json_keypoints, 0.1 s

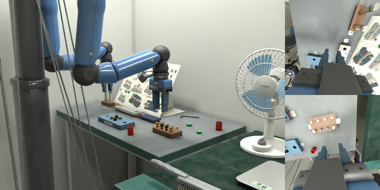R 322 -279 142, 0 0 -100, -1 -100 0, 41. L 395 225 128, 0 -3 -100, 100 0 0, 27. Base. Camera -602 -1268 511, 62 75 -23, 77 -64 0
{"right": {"points": [322.2, -279.0, 262.1, 322.3, -248.7, 142.0, 321.9, -309.5, 142.1]}, "left": {"points": [394.8, 228.6, 247.7, 418.0, 225.3, 127.7, 371.3, 225.1, 127.8]}, "base": [0.0, 0.0, 0.000]}

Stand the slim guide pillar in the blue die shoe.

{"right": {"points": [322.6, -278.7, 262.0, 322.6, -248.6, 141.9, 322.2, -309.3, 142.0]}, "left": {"points": [420.9, 271.7, 257.5, 444.6, 270.7, 137.6, 397.9, 270.6, 137.4]}, "base": [-0.1, 0.1, 0.000]}
